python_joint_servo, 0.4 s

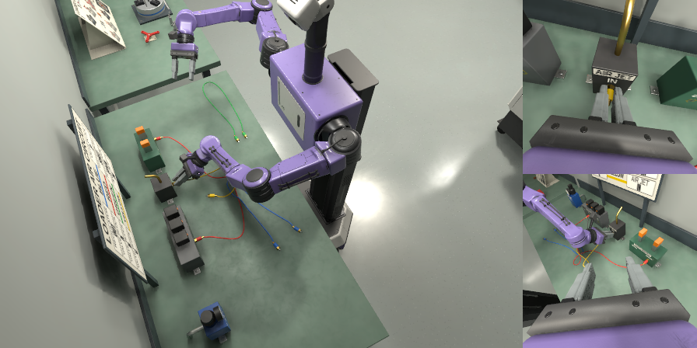R joints 103 111 92 121 110 79 -71, 411 -361 1169, 45 67 -59, 83 -56 -1, 56. L joints 80 -1 70 78 0 85 79, 592 -90 915, 82 0 -58, 0 -100 0, 12. Torso joints 809. Base. Camera 545 753 2155, -18 -49 -85, -90 43 -5
right.servo_j([1.794, 1.940, 1.608, 2.110, 1.919, 1.381, -1.245])
right.gripper.move(0.056)
left.servo_j([1.388, -0.021, 1.216, 1.362, 0.002, 1.491, 1.384])
left.gripper.move(0.012)
torso.move(0.809)
base.move(0.000, 0.000, 0.000)

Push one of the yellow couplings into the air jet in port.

right.servo_j([1.794, 1.943, 1.609, 2.113, 1.919, 1.382, -1.246])
left.servo_j([1.393, -0.021, 1.206, 1.381, -0.014, 1.508, 1.397])
left.gripper.move(0.000)
